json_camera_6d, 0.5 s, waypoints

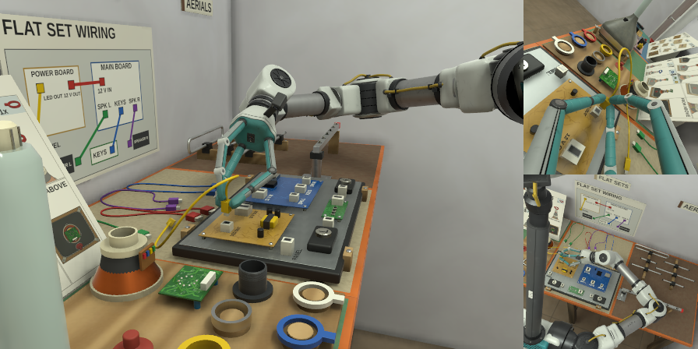R -58 35 639, -27 70 -66, -96 -23 15, 8, tips 0 -16 202, 6 0 199, -8 3 200. Base. Camera 1042, 1 -96 -29
{"arm": {"position": [-0.058, 0.035, 0.639], "rotation": [0.047, -0.671, -0.740, -0.962, -0.230, 0.147], "gripper": 0.008, "thumb": [0.000, -0.016, 0.202], "index": [0.006, 0.000, 0.199], "middle": [-0.008, 0.003, 0.200]}, "base": [0.000, 0.000, 0.000]}

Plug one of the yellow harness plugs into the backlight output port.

{"arm": {"position": [-0.059, 0.045, 0.643], "rotation": [0.031, -0.677, -0.736, -0.983, -0.152, 0.099], "gripper": 0.000, "thumb": [0.000, -0.004, 0.199], "index": [0.003, -0.006, 0.196], "middle": [0.001, -0.009, 0.195]}, "base": [0.000, 0.000, 0.000]}
